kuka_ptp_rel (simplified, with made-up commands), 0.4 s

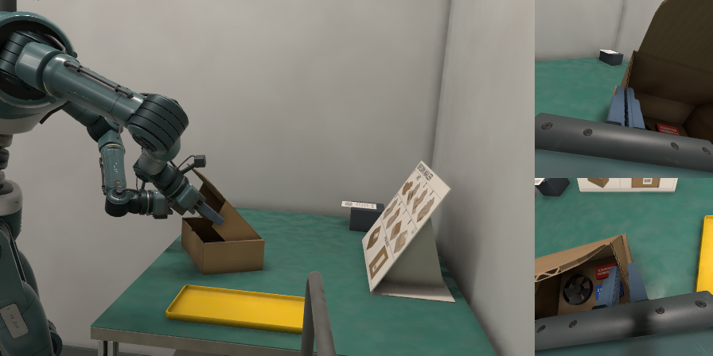R joints 65 50 -108 121 1 -73 107, 466 -207 898, 78 -8 -63, -13 -99 -3, 14. L joints 56 11 -120 88 -36 -92 123, 488 6 890, 100 -8 -2, -8 -100 2, 2. Torso joints 471. Base. Camera -43 -1393 1251, 47 86 -19, 88 -46 6

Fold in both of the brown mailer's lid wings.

R: PTP_REL {A1 7.05, A2 9.71, A3 -1.79, A4 10.25, A5 5.21, A6 2.62, A7 -9.59}
R: GRIP(14.1)
L: GRIP(0.0)
